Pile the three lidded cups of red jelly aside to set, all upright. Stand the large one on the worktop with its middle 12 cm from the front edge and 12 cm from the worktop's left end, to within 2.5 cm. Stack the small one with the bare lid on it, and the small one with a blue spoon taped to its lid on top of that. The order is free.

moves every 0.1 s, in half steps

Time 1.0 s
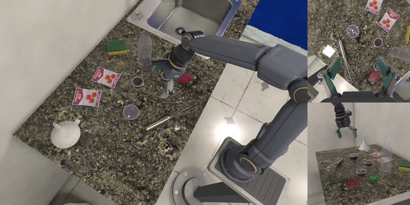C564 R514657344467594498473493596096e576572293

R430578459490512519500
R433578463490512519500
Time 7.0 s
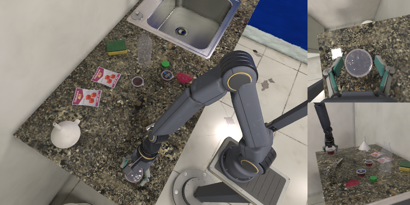C564 R493699271466585459423500564084e549587310

hold
hold
R500484500
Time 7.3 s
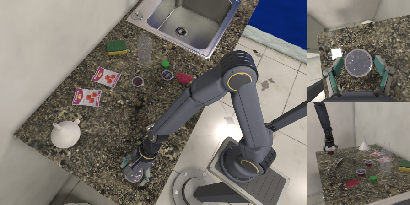C564 R493698271466585459423500564084e549587310

R501466503
R503448514500502500500
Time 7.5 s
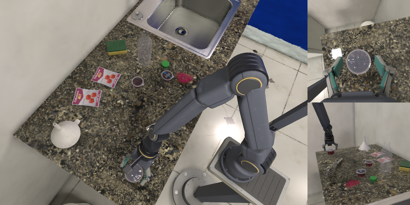C564 R493693272466585459424500564084e552584306

R505436528500506500500
R506442553500512500500
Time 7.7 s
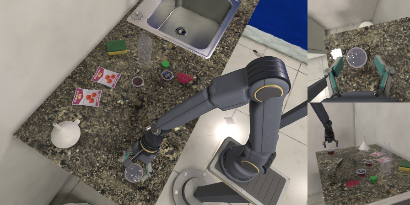C564 R494686276464585461426500567084e558579300

R507456577500520500500
R506476594499526502500
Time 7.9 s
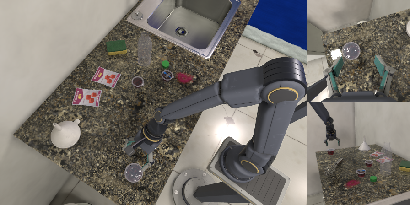C564 R495682285461585464432500573084e563576298

R506492603499530502500
R507500605499532502500
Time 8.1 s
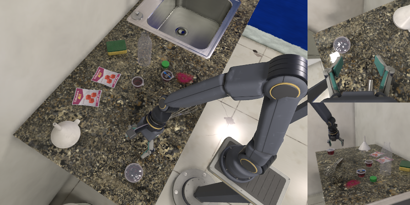C564 R496681297456584468441500581084e566576299

R507502605499532502500
R506502605500532500500
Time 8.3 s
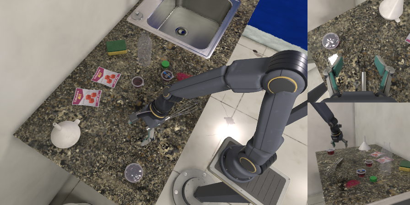C564 R496682309452584473451500587084e567577302

R506502605500530500500
R507502605501530503500
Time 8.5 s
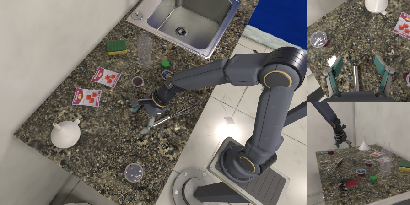C564 R497682317450584477459500591084e567577305

R507500605501532503500
R507500605500532500500
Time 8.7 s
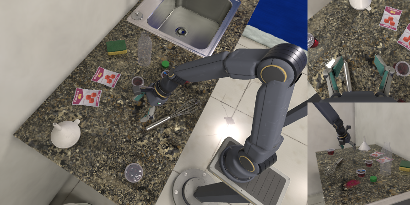C564 R498682332446583485473500596084e567579308

R507500605500532500500
R507500605501532503500
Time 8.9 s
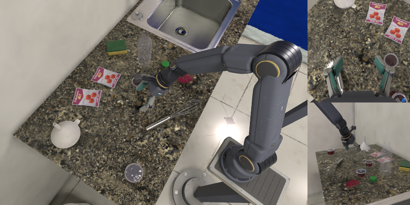C564 R499682344445583491485500599084e567580311

R507500605501532503500
R506504603500530500500
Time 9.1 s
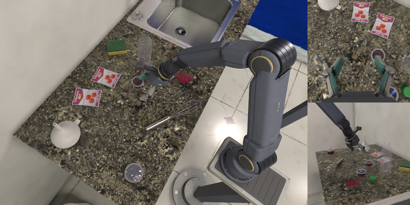C564 R500682355443582498497500600084e567582315

R503508595500530500500
R497516575501524503500
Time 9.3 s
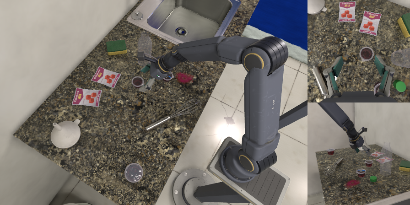C564 R500683365443582504507501600084e565585318

R493522551501518503500
R491520527502512501500
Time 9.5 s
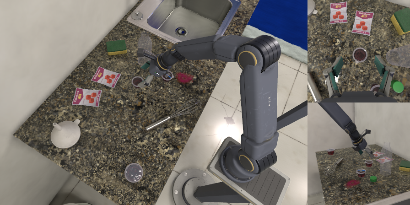C564 R499686370443582507513501599084e564587322

R493514510502508501500
R496506500
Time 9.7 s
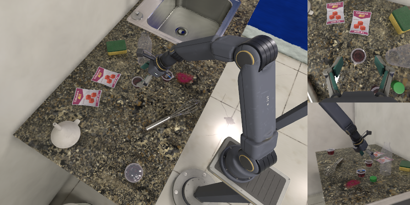C564 R498687371443582509515500599084e563588323

hold
hold
hold
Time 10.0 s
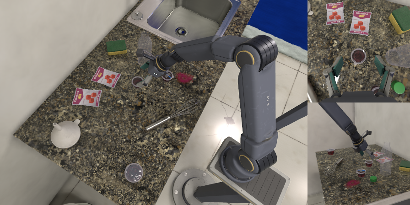C564 R498687370443582509515500599084e563588323

R496512500
R491524501
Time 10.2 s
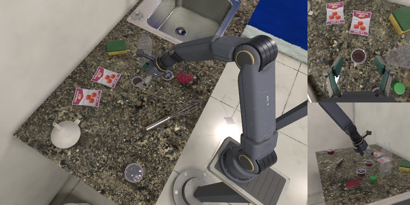C564 R498688370443582509515500599084e563589324

R487534501
R484540502
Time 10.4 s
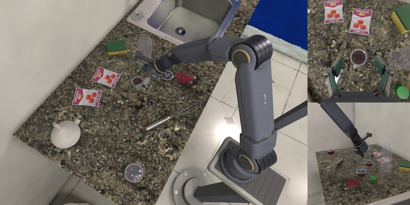C564 R497692371443582509515500599084e562591326

R486538503
R488530502500500500468
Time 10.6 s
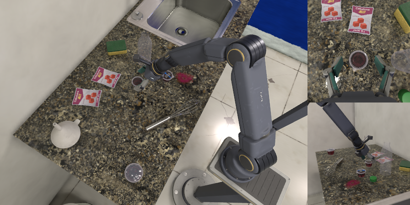C564 R495696371443582509515500599084e560594329

R491522501
R494516499
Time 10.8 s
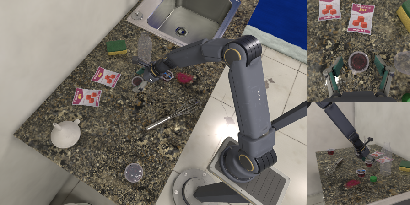C564 R494698371443582509515500599084e560596330

hold
R500502500
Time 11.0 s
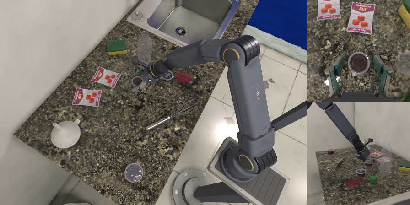C564 R493700371443582509515500599076e560596331

hold
hold
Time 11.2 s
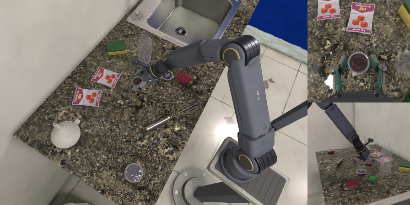C564 R494700371443582509515500599059e560596331

hold
hold
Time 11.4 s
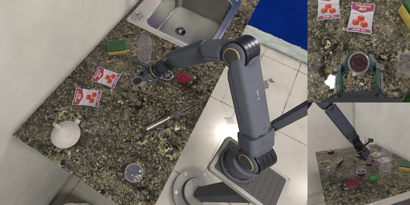C564 R494700371443582509515500599054e560596331

R499484497
R499464493
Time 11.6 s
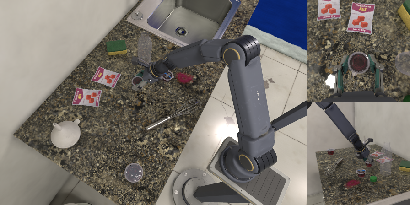C564 R493698371443582509515500599054e560595330

R500444480500494500500
R500432463500486500500
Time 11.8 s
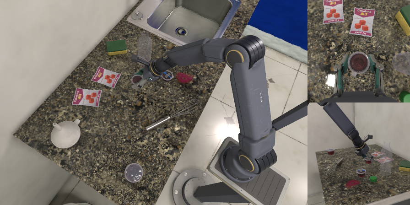C564 R493694370443582508515500599054e560592326

R500442435500476500500
R500460413500468500500
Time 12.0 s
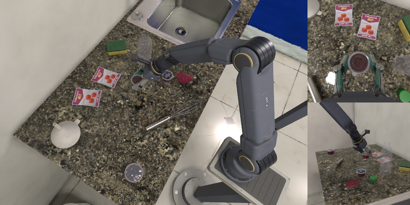C564 R494686362442582503505500600054e562587320

R498478402498464499500
R497492399498462499500
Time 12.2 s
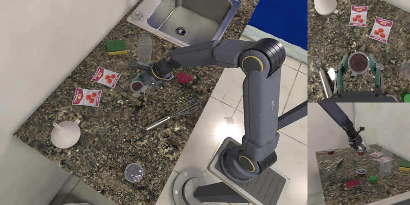C564 R493683351443582495491500600054e563584316

R498498397500462500500e512486481
R501500396500462500500
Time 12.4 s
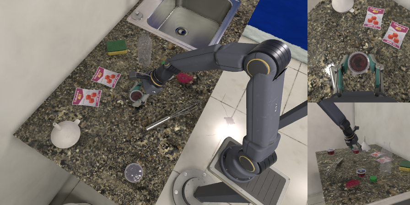C564 R493683340444582487477500597054e564582314

R501500396500462500500
R500500398498462499500
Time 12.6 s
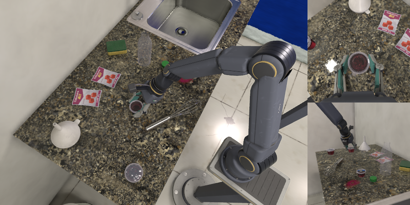C564 R493683328446582479463499593054e565581311

R500500398498464499500
R501502396498464499500
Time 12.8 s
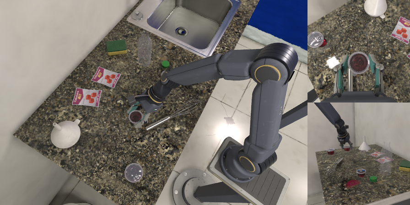C564 R493683317450582472451500587054e565580309

R500500398500464500500
R499498400500464500500
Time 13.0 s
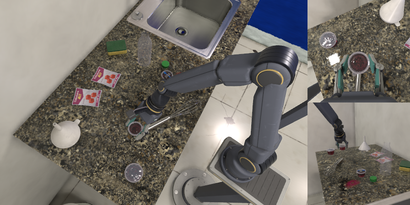C564 R493683306454582466439500580054e564579306

R501500411498468499500
R502500429498474499500
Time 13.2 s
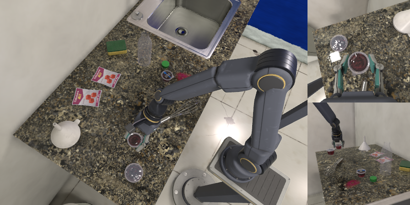C564 R493683296459582460430500571054e562579304

R501500452500482500500
R498500473500490500500
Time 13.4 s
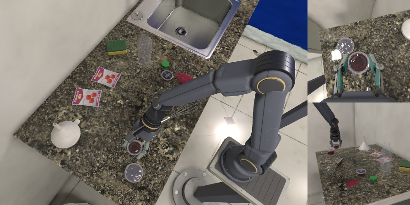C564 R494683290463582457425500566054e562579303

R499500487
R502498496499498502500
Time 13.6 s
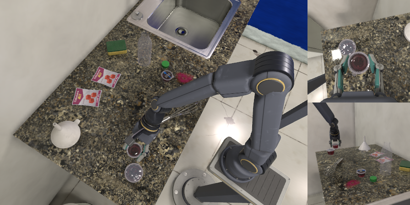C564 R493683288463582456424500565054e561579303

hold
R499500502
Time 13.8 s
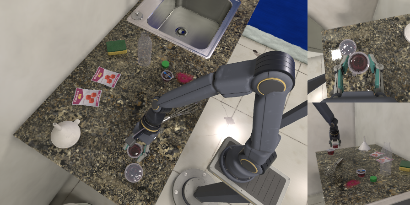C564 R494682288463582456423500564054e562578303

R498500499
R498500488
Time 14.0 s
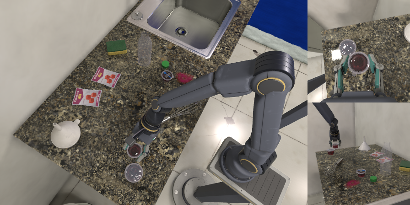C564 R493683288463582456423500564054e561579303

R499500471
R500502454
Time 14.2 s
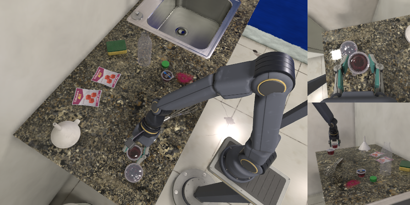C564 R493683285463582456423500564054e561578302

R499504441
R500512439
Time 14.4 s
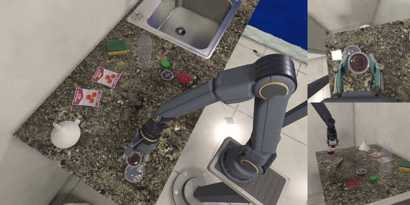C564 R493683279463582456423500564054e561578300

R500520448
R500524470
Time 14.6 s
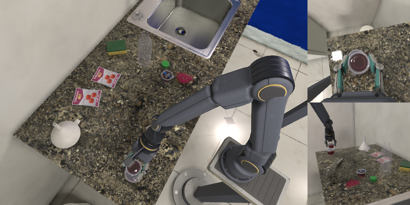C564 R493685274463582456423500564054e559579300

R501522487
R501518498
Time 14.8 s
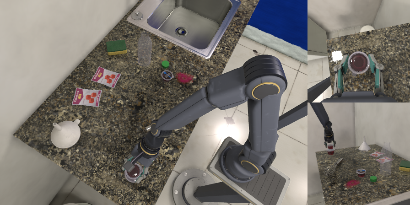C564 R493688271463582456423500564054e557580302

R500514500500500500517
R500506500
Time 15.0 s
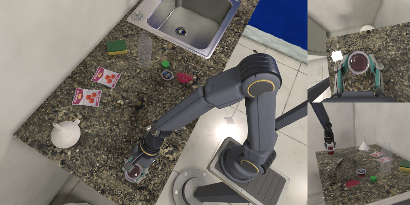C564 R493690271463582456423500564054e556581304

hold
hold
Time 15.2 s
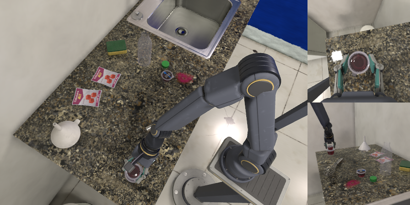C564 R493690271463582456423500564054e556581304

hold
hold
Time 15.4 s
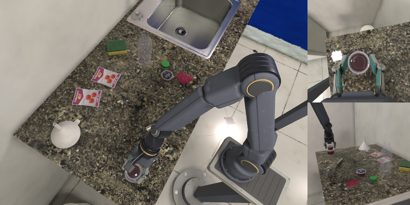C564 R493690271463582456423500564062e556581304

hold
hold
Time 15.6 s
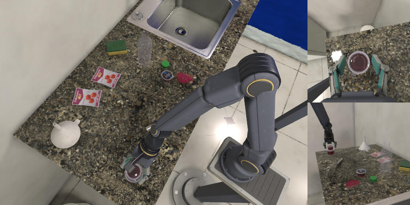C564 R493690271463582456423500564071e556581304

hold
hold
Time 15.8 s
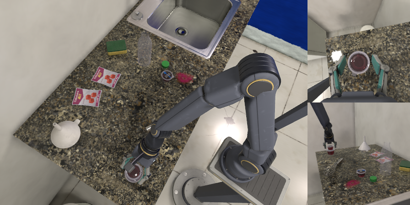C564 R493690271463582456423500564071e556581304

R500484500500500500511
R502466505
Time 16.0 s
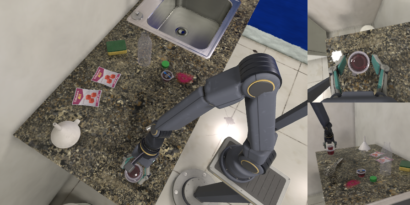C564 R493688271463582456423500564071e557580302

R506446516500502500500
R512434527500506500500
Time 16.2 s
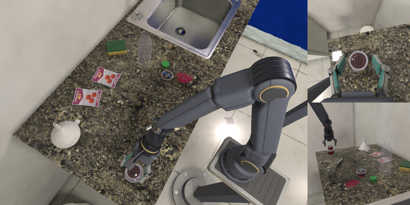C564 R494683273463582456424500565076e561577298

R523444553501514498500
R530464578499522497500
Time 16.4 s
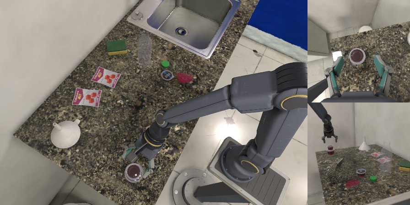C564 R496676278461582459427500568082e568574293

R535486591498528499500
R538502599500532500500
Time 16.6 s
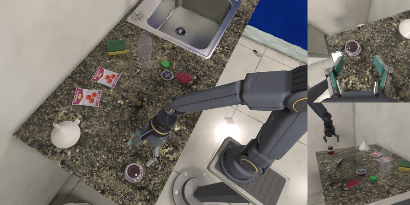C564 R500674288457582462434500576082e572573291

R539508603500536500500
R537508603501536498500
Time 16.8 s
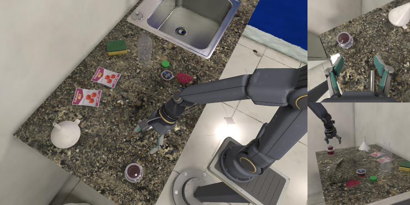C564 R504674299452582468445500584082e575572292

R539510602501536498500
R539510602501536498500
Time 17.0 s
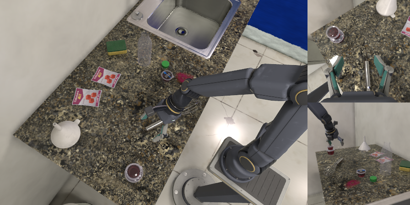C564 R508675310449582475457501590082e576572294

R539510603501536498500
R539508603503536499500
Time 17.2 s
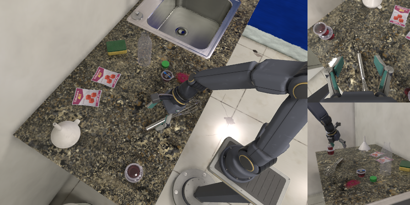C564 R512676319447582480466501594082e577573296

R539508603503536499500
R537508603501536498500
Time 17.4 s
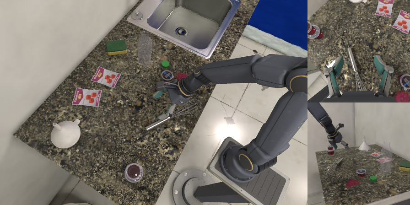C564 R517677333444582490483500599082e577574299

R539510602501536498500
R539508602503536499500
